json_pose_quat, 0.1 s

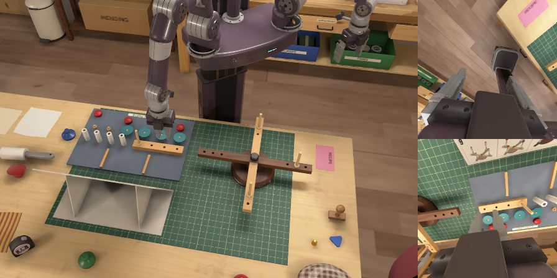R 263 -446 193, 0 1 -100, -57 -82 -1, 25. L 285 344 313, 0 0 -100, 0 -100 0, 94. Base. Camera 1168 -665 1311, -57 25 -78, 42 91 -1
{"right": {"position": [0.263, -0.446, 0.193], "rotation": [0.007, -0.954, 0.299, 0.001], "gripper": 0.025}, "left": {"position": [0.285, 0.344, 0.313], "rotation": [0.001, 1.000, 0.000, -0.001], "gripper": 0.094}, "base": [0.000, 0.000, 0.000]}

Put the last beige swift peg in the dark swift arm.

{"right": {"position": [0.210, -0.482, 0.190], "rotation": [0.002, -0.954, 0.300, 0.005]}, "left": {"rotation": [0.000, 1.000, 0.000, -0.001]}}
